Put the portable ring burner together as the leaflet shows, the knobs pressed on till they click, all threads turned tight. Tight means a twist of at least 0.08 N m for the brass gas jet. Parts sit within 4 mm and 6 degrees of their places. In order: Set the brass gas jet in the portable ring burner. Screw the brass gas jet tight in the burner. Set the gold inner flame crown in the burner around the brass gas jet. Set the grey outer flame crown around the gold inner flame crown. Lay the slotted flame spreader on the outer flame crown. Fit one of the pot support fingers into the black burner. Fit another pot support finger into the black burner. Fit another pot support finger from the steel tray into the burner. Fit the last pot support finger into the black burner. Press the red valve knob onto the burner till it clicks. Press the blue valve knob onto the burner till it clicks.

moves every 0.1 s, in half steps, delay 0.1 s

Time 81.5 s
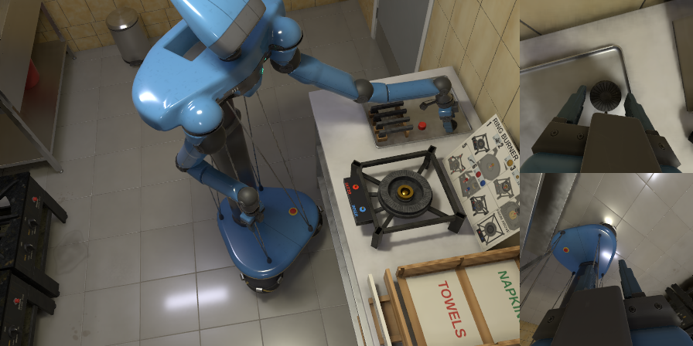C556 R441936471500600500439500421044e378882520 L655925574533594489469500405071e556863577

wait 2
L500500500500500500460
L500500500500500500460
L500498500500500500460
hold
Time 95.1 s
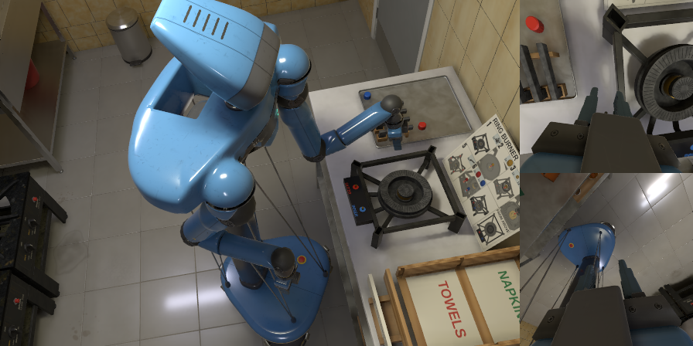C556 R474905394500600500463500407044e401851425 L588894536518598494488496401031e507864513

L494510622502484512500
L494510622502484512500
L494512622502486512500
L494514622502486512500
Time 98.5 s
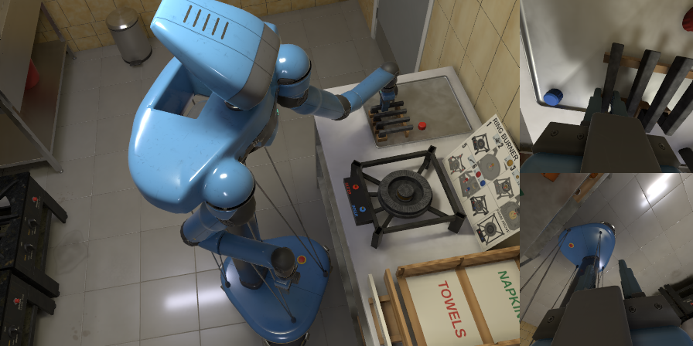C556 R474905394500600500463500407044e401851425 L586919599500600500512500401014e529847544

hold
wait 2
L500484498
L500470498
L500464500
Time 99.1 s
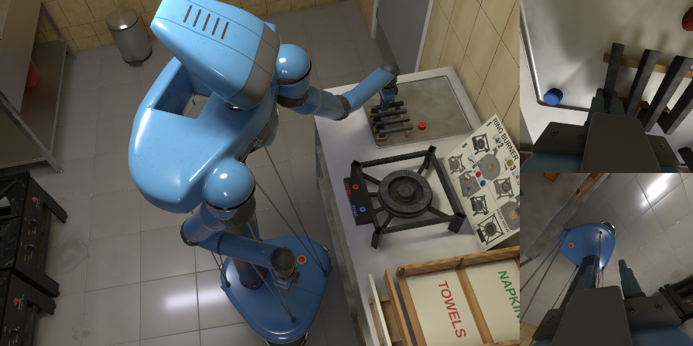C556 R474905394500600500463500407044e401851425 L586917599500600500512500401013e529848544

L500460500
L501454496500494500500
L503446485500488500500
L510434461500478500500
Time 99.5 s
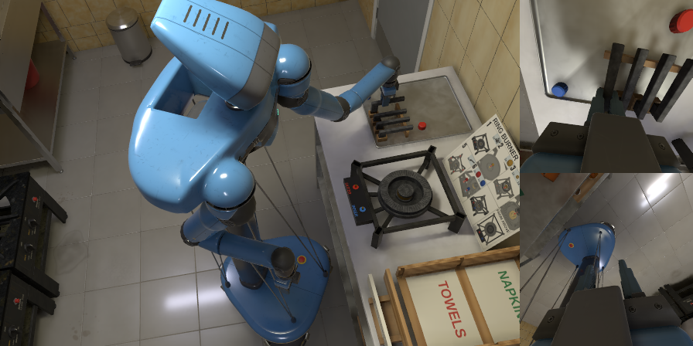C556 R474905394500600500463500407044e401851425 L587908598500600500516500401013e528849542

L519422435500466500500
L525420415501458496500
L529428404504452489500
L532442395505448483500
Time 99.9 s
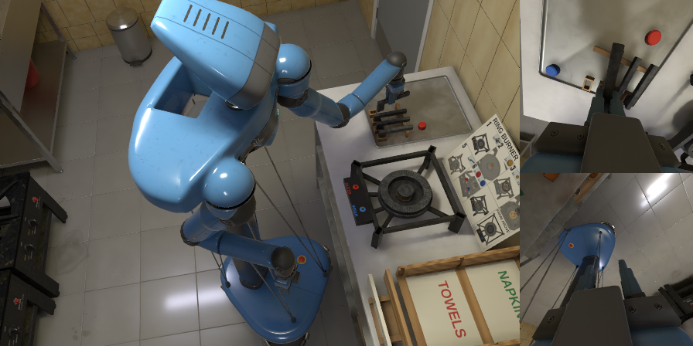C556 R474905394500600500463500407044e401851425 L591892583502600502541501409013e527853534

L533454391504446479500
L534468387500442480500
L535478383494440483500
L537486380489440486500
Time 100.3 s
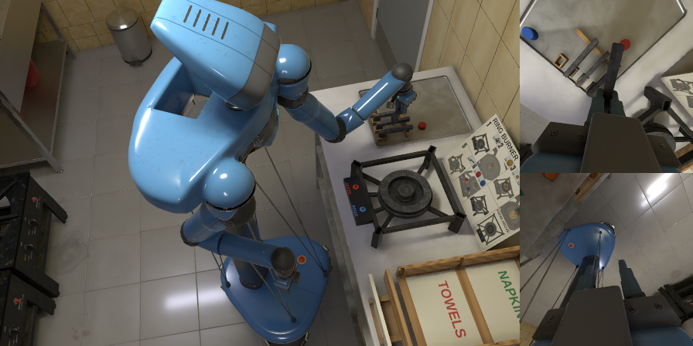C556 R474905394500600500463500407044e401851425 L598883559515599508575494434013e524858521

L537494380485438489500
L535498381482436491500
L532500379480438494500
L532498379481438496500
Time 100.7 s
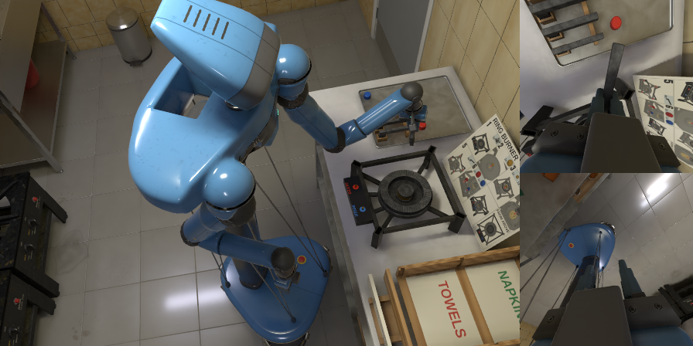C556 R474905394500600500463500407044e401851425 L605882536519598506594484471013e524859515

L532498379482438500500
L532498379482440502500
L532498379482440504500
L530500379485442507500
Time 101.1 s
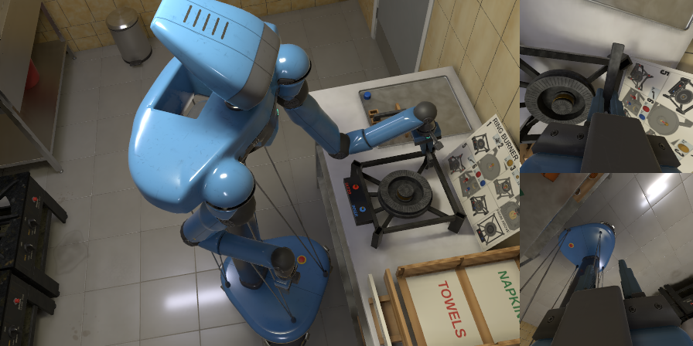C556 R474905394500600500463500407044e401851425 L612882506517598501595483525013e530856504

L530498379488444511500
L530498379493448514500
L529498382495452515500
L526502388497456515500
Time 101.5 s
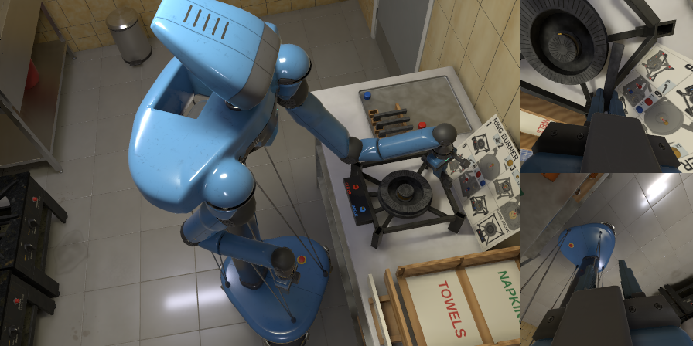C556 R474905394500600500463500407044e401851425 L619882480508600499578494562013e541849493

L524504399501462514500
L518508421500474508500
L513512446498484502500
L505516476
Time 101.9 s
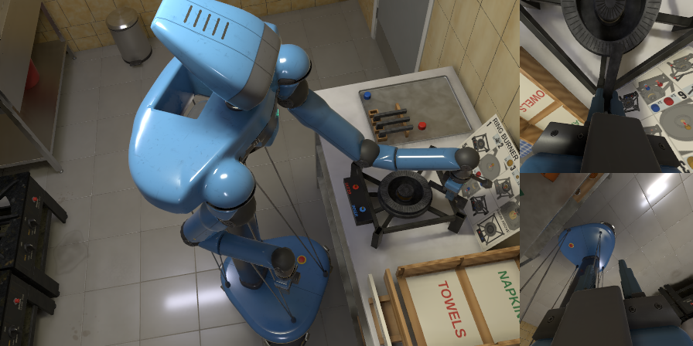C556 R475905394500600500463500407044e401851425 L623884460499600500561500579013e549840484

L501512496500498498500
L500510502
L500504500
L500500500
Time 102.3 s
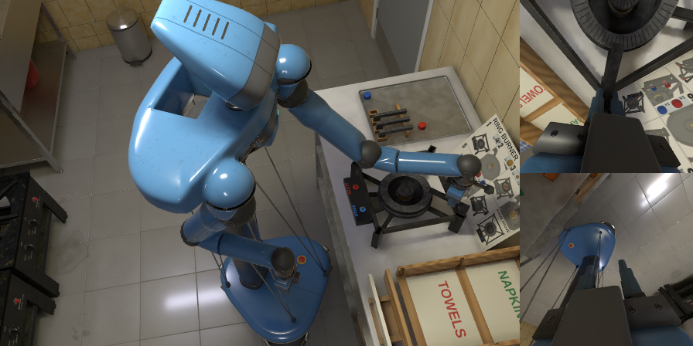C556 R474905394500600500463500407044e401851425 L624887458500600500559500581013e549840484

hold
hold
hold
hold
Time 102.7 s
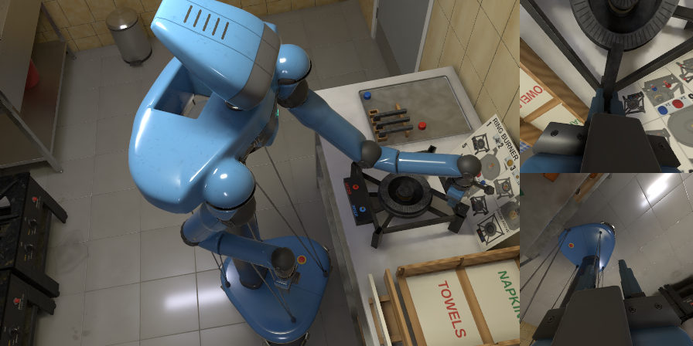C556 R474905394500600500463500407044e401851425 L624887458500600500559500580013e549840484

L498500500
L498504500500500502500
L498506500
L498506500
L498508500502500502500
